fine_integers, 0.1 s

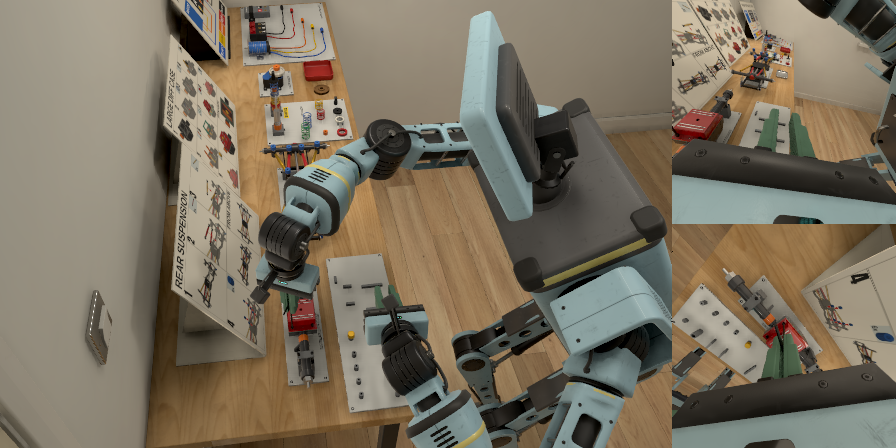R 605 39 150, 0 0 -100, 90 -43 0, 2. L 419 57 188, 1 -96 -28, -100 -1 -1, 16. Base. Camera 603 755 1147, -8 -68 -73, -99 12 0
60494,3921,15005,26517,16787,-47,243,41940,5697,18790,14210,-14129,10742,1615,0,0,0

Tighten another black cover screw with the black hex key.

60494,3916,15205,26504,16826,-36,1,41935,5664,18801,14211,-14130,10740,1615,0,6,0
